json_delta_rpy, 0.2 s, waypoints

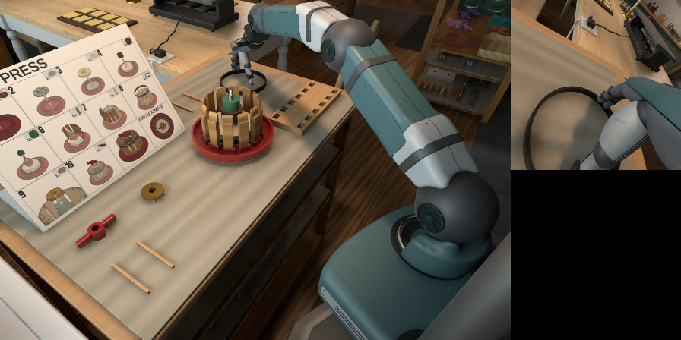R 827 -69 42, -4 0 -100, 99 -11 -4, 96, tips 15 -15 122, 21 109 123, 4 109 124. Base. Camera -62 453 572, 61 -40 -68, -54 -84 0

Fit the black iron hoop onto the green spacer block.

{"arm": {"position": {"x": -0.9, "y": 0.6, "z": -14.2}, "thumb": {"thumb_x": 0.1, "thumb_y": 0.0, "thumb_z": -0.1}, "index": {"index_x": 0.0, "index_y": 0.2, "index_z": -0.1}, "middle": {"middle_x": 0.0, "middle_y": 0.3, "middle_z": -0.1}}}
